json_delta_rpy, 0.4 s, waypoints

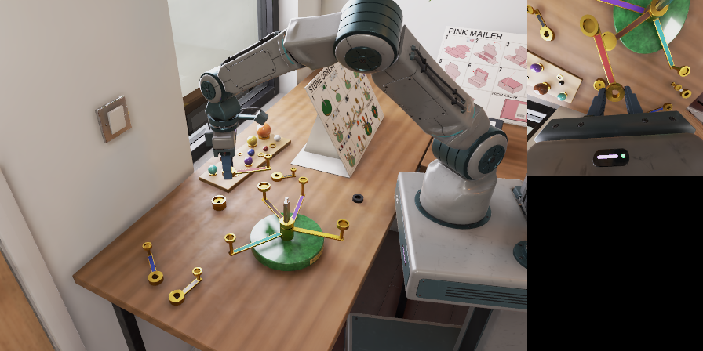R 589 -2 163, 0 0 -100, -18 98 0, 33. Base. Camera 338 831 758, 16 -80 -58, -98 -17 -3

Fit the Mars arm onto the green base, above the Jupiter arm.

{"arm": {"position": {"x": -31.4, "y": 8.1, "z": 43.2}, "rotation": {"roll": 0.1, "pitch": -0.1, "yaw": -40.3}, "grip": 0.00}, "base": {"forward": 0.1, "left": 0.0, "turn_left": 0.0}}
